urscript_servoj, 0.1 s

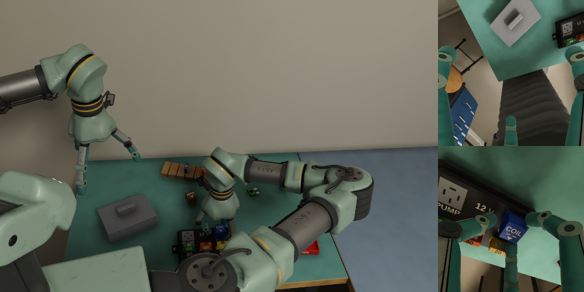R joints 84 71 -98 124 -130 98 -56, 372 -362 50, -1 -4 -100, -18 -98 4, 43, tips 0 -29 146, 26 15 147, -25 15 146. L joints 109 0 -85 82 -113 121 -47, 445 -86 293, 0 0 -100, 0 -100 0, 142, tips 0 82 147, 71 -41 147, -71 -41 147. Torso joints 358. Camera -220 -122 903, 71 -26 -66, -30 -95 6
servoj([1.4683, 1.2447, -1.7157, 2.1628, -2.2758, 1.7083, -0.9689]) # right
rq_move(178) # right
set_thumb([0.000, -0.029, 0.146]) # right
set_index([0.026, 0.015, 0.147]) # right
set_middle([-0.025, 0.015, 0.146]) # right
servoj([1.9073, -0.0011, -1.4774, 1.4313, -1.9696, 2.1053, -0.8201]) # left
rq_move(0) # left
set_thumb([0.000, 0.082, 0.147]) # left
set_index([0.071, -0.041, 0.147]) # left
set_middle([-0.071, -0.041, 0.147]) # left
set_torso([0.358])

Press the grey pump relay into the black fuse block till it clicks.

servoj([1.5184, 1.2570, -1.6960, 2.1757, -2.2596, 1.7711, -0.9789]) # right
rq_move(176) # right
set_thumb([0.000, -0.030, 0.147]) # right
set_middle([-0.027, 0.016, 0.147]) # right
servoj([1.9073, -0.0007, -1.4773, 1.4321, -1.9696, 2.1052, -0.8196]) # left
